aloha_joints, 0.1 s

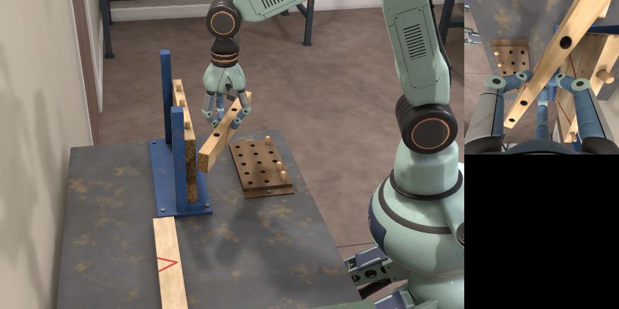R joints 6 3 104 2 62 13, 416 -38 200, 1 1 -100, 94 -33 0, 22, tips 0 -25 146, 12 10 143, -12 10 143. Torso joints 142. Base. Camera 422 1109 876, -2 -83 -56, -100 2 1
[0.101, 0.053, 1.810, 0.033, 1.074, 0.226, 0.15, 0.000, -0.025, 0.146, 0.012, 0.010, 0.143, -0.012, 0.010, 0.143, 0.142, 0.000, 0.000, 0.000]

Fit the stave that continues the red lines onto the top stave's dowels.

[0.173, 0.080, 1.675, 0.038, 1.183, -0.082, 0.05, 0.000, -0.014, 0.142, 0.010, 0.002, 0.140, -0.010, 0.004, 0.141, 0.142, 0.000, 0.000, 0.000]
